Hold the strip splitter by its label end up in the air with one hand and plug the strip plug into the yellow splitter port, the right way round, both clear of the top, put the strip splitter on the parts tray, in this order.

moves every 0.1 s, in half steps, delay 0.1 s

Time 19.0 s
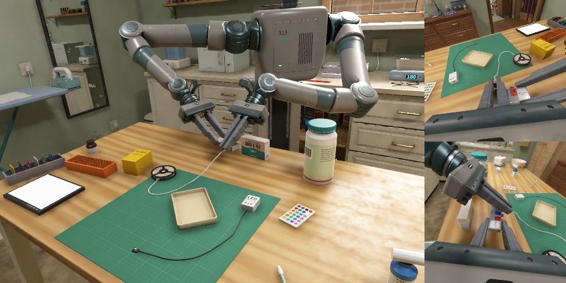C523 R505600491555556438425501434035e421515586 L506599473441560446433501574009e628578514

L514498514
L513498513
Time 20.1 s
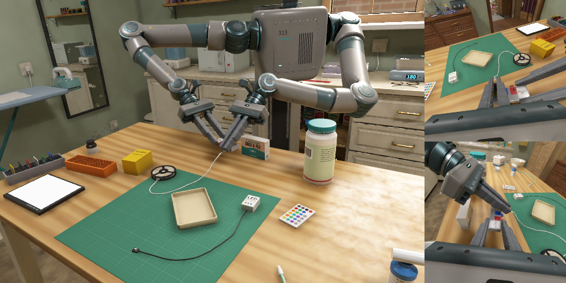C523 R504600490553557437424501436035e421515586 L505599472441560446433500574009e628578514

L493496495
hold
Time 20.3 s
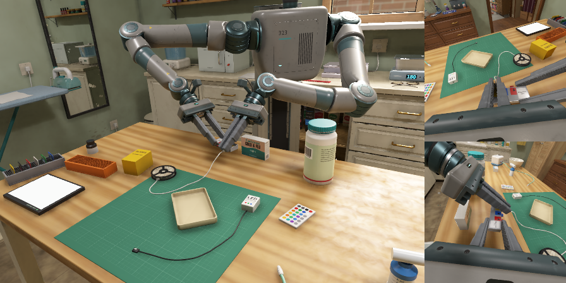C523 R504600490552557436423500437035e421516586 L505599472441561446433500574009e627578514

hold
hold
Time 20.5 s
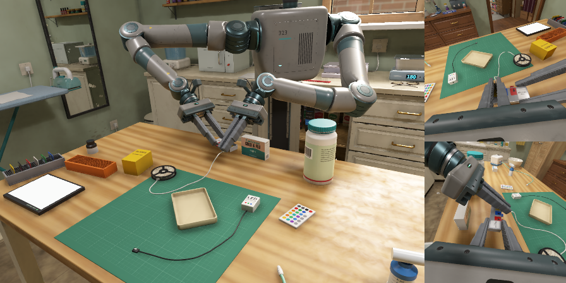C523 R503600489552557436422500437035e421516586 L504599472441561446433500574009e627577514

L498498501500500500515
hold
hold
